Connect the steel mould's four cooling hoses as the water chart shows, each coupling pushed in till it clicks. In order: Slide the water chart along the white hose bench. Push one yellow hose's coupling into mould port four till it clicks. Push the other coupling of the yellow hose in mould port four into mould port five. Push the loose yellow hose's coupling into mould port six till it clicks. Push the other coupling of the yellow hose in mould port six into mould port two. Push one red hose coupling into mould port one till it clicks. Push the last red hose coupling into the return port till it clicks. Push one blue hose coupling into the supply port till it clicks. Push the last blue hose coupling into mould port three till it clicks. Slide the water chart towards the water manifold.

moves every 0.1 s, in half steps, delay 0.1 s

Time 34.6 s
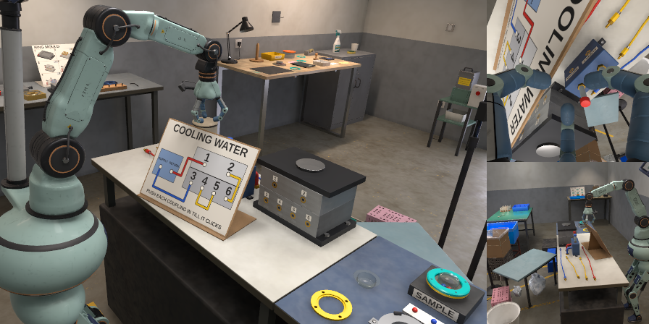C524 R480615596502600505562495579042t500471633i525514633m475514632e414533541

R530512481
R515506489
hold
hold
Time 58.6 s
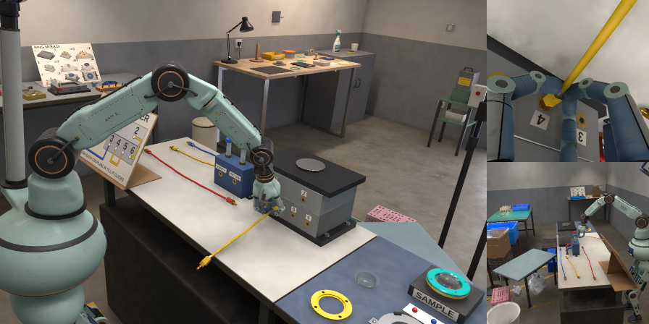C524 R536677552520596519424503566005t500484633i500503633m491507632e455564531

R499500498
R499500498
hold
Rt500518487i480485476m520487480
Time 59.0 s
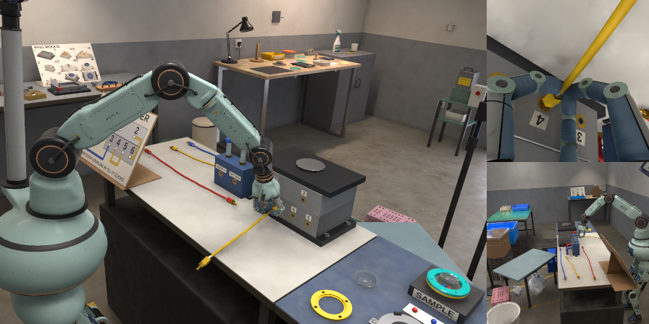C524 R536677552520596519424503565004t500484633i500503633m491507632e455564531

Rt500516489i482487481m518488484
Ri483487481m517488484
Rt500510493i491492488m511492490
R500500500t500500498i508502497m498500497
R499498498t500491501i521509500m488505500
Rt500490501i523510500m487506501
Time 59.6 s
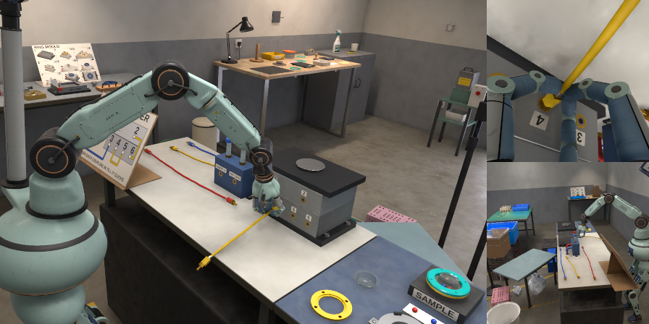C524 R536677552520596519424503565008t500483632i503505631m490507631e455564531

R495496495t500491500i520509501
R493496494t500497499i508504501
R490486491i502501500
R485476486t500501500i499499500
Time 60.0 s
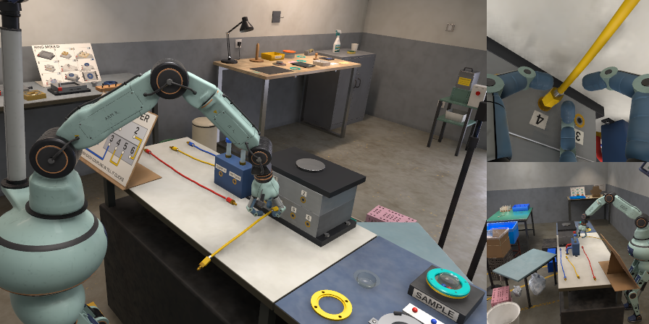C524 R534676551520596519424503565037t500473633i524514632m478513632e454562530

R480464481500504500500
R477460478500510502500
R474468471499526506500
R474482463499540510500
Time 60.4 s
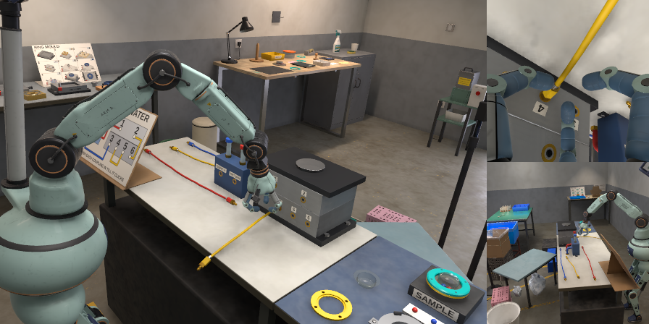C524 R530668546520596517429503570036t500474633i523513632m477513633e448554528

R475494461499550510500
R475502459499554512500
R477504459501556513500
R478506457501556513500
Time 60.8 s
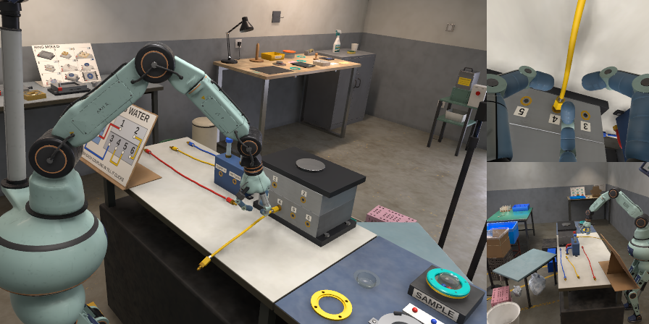C524 R524667537517598510460498592036t500474633i523513632m477513633e446551525

R476506457503556513500
R476506457505558512500
R478506455505556512500
R478506457506556510500
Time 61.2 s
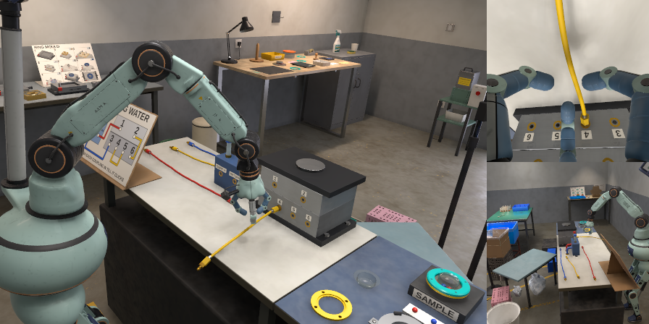C524 R519669527512599507503493600036t500474633i523513632m477513633e446550522

R478506457508556508500
R476504457510556509500
R476504455510556509500
R476504455509556506500
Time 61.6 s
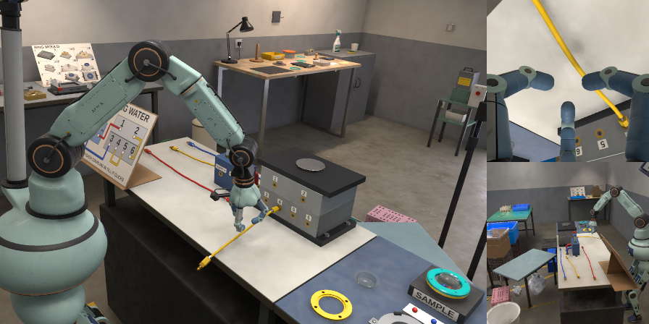C524 R513670518509599509546488588036t500474633i523513632m477513633e445549517

R476506457509556504500
R476506457512556503500
R474506456512556503500
R474506454512554501500
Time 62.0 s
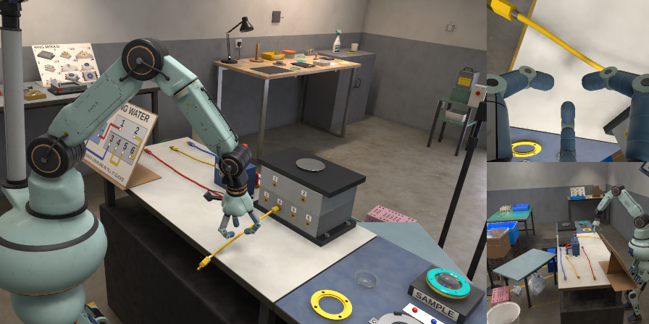C524 R508671508510599514579484559036t500474633i523513632m477513633e442547511

R474506456513556499500
R474506456511556499500
R474506456511556499500
R474506456511556497500
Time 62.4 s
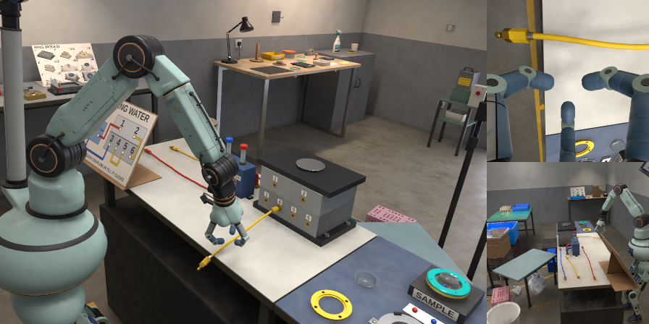C524 R503672498518597517596479519036t500474633i523513632m477513633e439545505

R474504456510554494500
R473504458510554494500
R476506463507548496500
R481506470505540495500
